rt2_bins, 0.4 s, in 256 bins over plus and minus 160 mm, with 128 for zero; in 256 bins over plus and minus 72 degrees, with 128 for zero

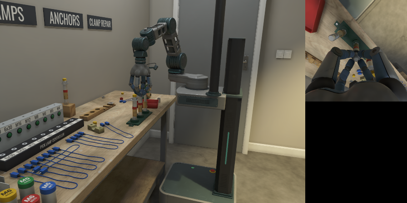R 323 347 153, 0 0 -100, -3 100 0, 20, tips 0 -19 157, 20 0 157, 0 20 156, -20 0 157. Base. Camera -161 1585 452, 30 -92 -26, -95 -32 1

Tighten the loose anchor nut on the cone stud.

0 128 128 127 128 128 44 247 128 128 128 128 128 128 128 128 128 128 128 127 128 128 128
